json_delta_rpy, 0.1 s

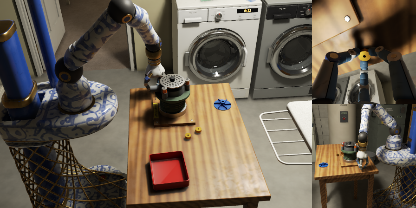R 406 186 820, 1 0 -100, -60 80 -1, 20, tips 0 -17 147, 16 9 146, -15 9 147. Base. Camera 410 -1196 1784, -1 80 -61, 100 -3 -4

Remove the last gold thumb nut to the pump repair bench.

{"arm": {"position": {"x": 0.0, "y": 0.2, "z": -0.4}, "grip": 0.04, "thumb": {"thumb_x": 0.0, "thumb_y": -3.2, "thumb_z": 1.8}, "index": {"index_x": 4.2, "index_y": 3.2, "index_z": 2.8}, "middle": {"middle_x": -4.6, "middle_y": 2.5, "middle_z": 3.3}}}
